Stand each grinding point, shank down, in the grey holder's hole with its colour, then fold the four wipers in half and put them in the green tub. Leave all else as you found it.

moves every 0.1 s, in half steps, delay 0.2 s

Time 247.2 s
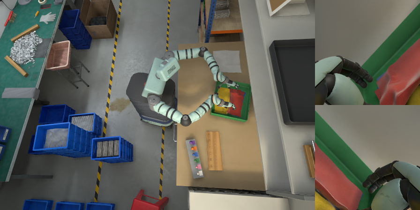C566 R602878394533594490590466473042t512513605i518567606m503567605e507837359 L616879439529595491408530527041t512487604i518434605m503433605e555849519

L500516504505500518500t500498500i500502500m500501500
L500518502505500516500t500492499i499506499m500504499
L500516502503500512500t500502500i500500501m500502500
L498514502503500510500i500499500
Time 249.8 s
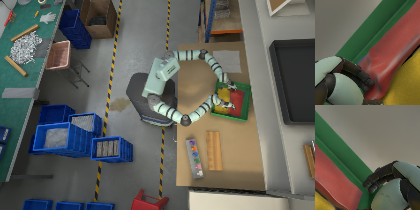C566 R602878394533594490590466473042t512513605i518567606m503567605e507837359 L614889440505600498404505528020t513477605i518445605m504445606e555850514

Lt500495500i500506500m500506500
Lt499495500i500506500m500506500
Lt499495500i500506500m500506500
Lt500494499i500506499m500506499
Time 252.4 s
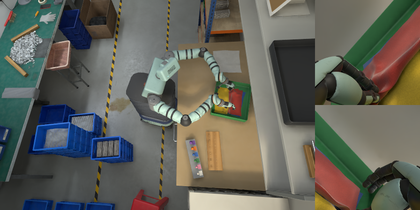C566 R602878394533594490590466473042t512513605i518567606m503567605e507837359 L611886441518598495406518528000t513468605i518458606m503460605e554850521

L483498507499500492500
L484500505498500494500
L486502505498500494500
L488502505498500496500
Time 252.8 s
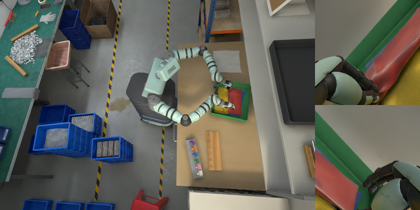C566 R602878394533594490590466473042t512513605i518567606m503567605e507837359 L608887443524597493407525527000t513468605i518458606m503460605e554850524

L492500503498500498500
L494500502
hold
hold
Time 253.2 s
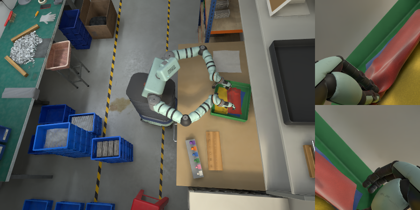C566 R602878394533594490590466473042t512513605i518567606m503567605e507837359 L607888443526596492408527527000t513468605i518458606m503460605e554851526

hold
Lt504467483i497521489m502510494
Lt502480491i498511495m501503497
Lt500496498i499497500m501494499
Lt500502499i500494500m501492500
Lt500503499i501494499m501492500
Lt500504500m501494501
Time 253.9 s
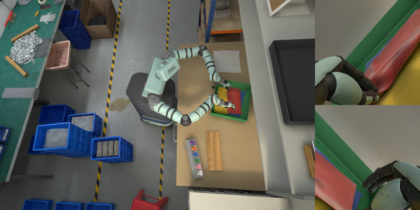C566 R602878394533594490590466473042t512513605i518567606m503567605e507837359 L607888443526596492408527527000t513467604i517454606m503455605e554851526

Li500498500m500498501
Lt500501500m500501500
Lt500503500i500498500m499499499
L496494502m500498500
Lt500505500i500496500m500495500
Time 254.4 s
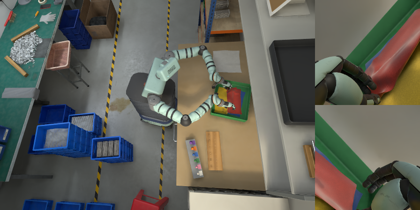C566 R602878394533594490590466473042t512513605i518567606m503567605e507837359 L607888443526596492408527527007t513470604i518450605m504451605e554851526

L498492500502500502500
L500490500502500504500t500505500i500495500m500495500
L500488500502500506500
L502486498503500510500t500505500i500495500m500495500
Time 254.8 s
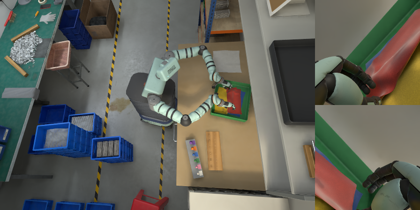C566 R602878394533594490590466473042t512513605i518567606m503567605e507837359 L607887443525597493407526527016t513475604i518447605m504446605e554851526

L506484498503500512500
L508484499503500512500t500505500i500495500m500495500
L508484499505500512500
L508482497503500510500t500505500i500496500m500496500
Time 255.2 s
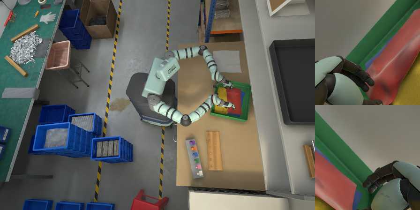C566 R602878394533594490590466473042t512513605i518567606m503567605e507837359 L608885443517598495406518528026t512480604i518441605m504441605e554848523

L508484497501500510500
L504490498502500506500
L500494500
L498496500500500500500
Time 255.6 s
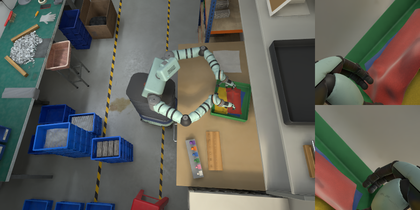C566 R602878394533594490590466473042t512513605i518567606m503567605e507837359 L610882442509600497404509528035t512485604i518437605m504437605e554846519

hold
hold
L502496502
L508496503
L514498503500502498500
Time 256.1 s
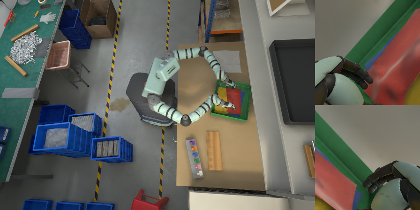C566 R602878394533594490590466473042t512513605i518567606m503567605e507837359 L610882442508600497404509528036t512485604i518437605m504436605e554846519

L522498506498502496500
L530496506498504494500
L534496506498504494500
L536498507498504496500
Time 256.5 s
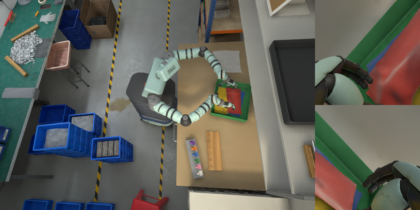C566 R602878394533594490590466473042t512513605i518567606m503567605e507837359 L615882443510599497405511529036t512485604i518437605m504436605e555847518

L536498507498504494500
L534500506498504494500
L532504506498504494500
L530508504497504492500
